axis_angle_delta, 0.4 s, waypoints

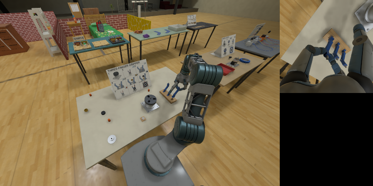R 423 -424 153, 0 0 -100, 99 12 0, 10, tips 0 -13 157, 108 0 150, 0 16 157, -108 0 150. Base. Head -24 47. Camera 13 131 723, 63 -28 -73, -40 -92 0

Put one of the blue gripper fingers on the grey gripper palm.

position: 0.0 0.0 0.2; rotation: 0.09 0.26 -0.96 0.5; gripper: 0.0; thumb: 0.0 1.0 -0.5; index: -1.0 0.0 0.5; middle: 0.0 -1.7 -0.9; ring: 0.9 0.0 0.5
base: 0.0 0.0 0.0
